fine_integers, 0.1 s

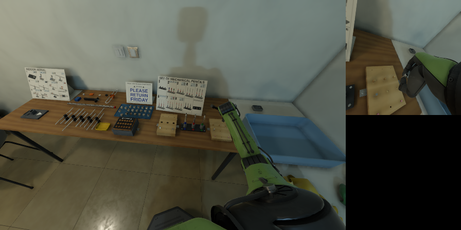R 536 -525 149, 4 -9 -99, 42 -90 10, 0, tips 17 36 106, 19 55 108, 7 44 64, -10 42 57. Base. Head -17 45. Camera 127 -24 737, 67 -20 -71, -29 -96 0
53553,-52489,14941,29713,6559,352,0,1724,3559,10615,1925,5519,10810,677,4432,6387,-999,4229,5660,0,0,0,-2932,7910

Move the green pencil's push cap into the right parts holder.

53263,-52888,9965,29429,7674,368,0,1825,3859,10515,1962,5057,10584,677,4389,6411,-997,4232,5653,4,0,-2,-2929,7913
